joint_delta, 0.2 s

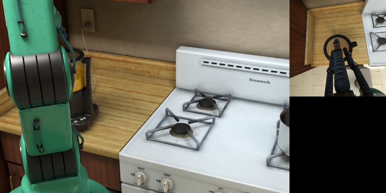R joints -39 -22 36 109 -47 27 38, 583 321 346, 67 11 -74, 50 -80 33, 40. Torso joints 152. Camera -716 -611 909, 81 38 -45, 41 -91 -3

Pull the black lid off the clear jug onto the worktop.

R497500502499493499498500
